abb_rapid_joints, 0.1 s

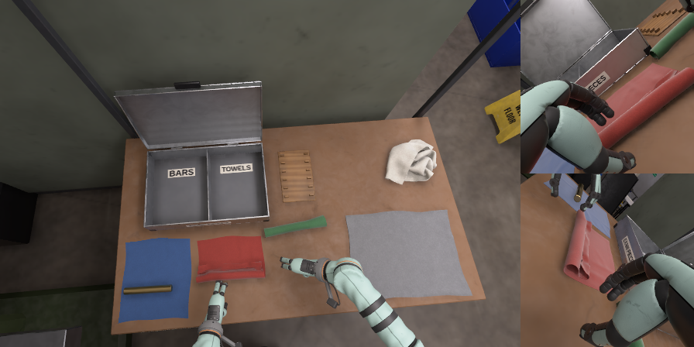R joints 68 62 -63 79 137 -55 -40, 586 -205 918, 7 19 -98, 39 90 20, 40, tips 13 13 104, 18 65 106, 4 65 105. L joints 59 31 -58 111 41 -101 111, 524 9 910, 27 -15 -95, -96 1 -28, 45, tips 12 -11 104, 18 -68 105, 3 -68 105. Torso joints 237. Base. Camera 549 -97 1891, 34 -3 -94, -8 -100 0
T_ROB_R: MoveAbsJ [67.9,62.2,-63.4,78.5,136.8,-54.5,-40.1], vmax, fine, tool0;
T_ROB_R: g_MoveTo 39.7;
T_ROB_R: Set_thumb [12.7,13.1,104.1];
T_ROB_R: Set_index [17.6,65.4,105.6];
T_ROB_R: Set_middle [3.5,65.5,105.4];
T_ROB_L: MoveAbsJ [58.6,30.9,-57.8,111.2,41.4,-100.7,110.8], vmax, fine, tool0;
T_ROB_L: g_MoveTo 44.6;
T_ROB_L: Set_thumb [12.4,-10.8,104.3];
T_ROB_L: Set_index [17.9,-67.7,105.0];
T_ROB_L: Set_middle [3.2,-68.3,105.3];
Set_torso [236.6];
Set_base [0.0,0.0,0.0];

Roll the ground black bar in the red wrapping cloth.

T_ROB_R: MoveAbsJ [65.4,61.2,-59.3,74.1,144.0,-63.1,-48.6], vmax, fine, tool0;
T_ROB_R: g_MoveTo 39.9;
T_ROB_R: Set_thumb [12.9,12.8,104.0];
T_ROB_R: Set_index [17.5,66.0,104.8];
T_ROB_R: Set_middle [3.6,65.3,104.7];
T_ROB_L: MoveAbsJ [56.6,28.4,-58.9,112.5,36.3,-104.0,115.0], vmax, fine, tool0;
T_ROB_L: g_MoveTo 44.5;
T_ROB_L: Set_thumb [12.5,-10.7,104.4];
T_ROB_L: Set_index [17.9,-67.8,105.0];
Set_base [0.0,-0.3,0.0];
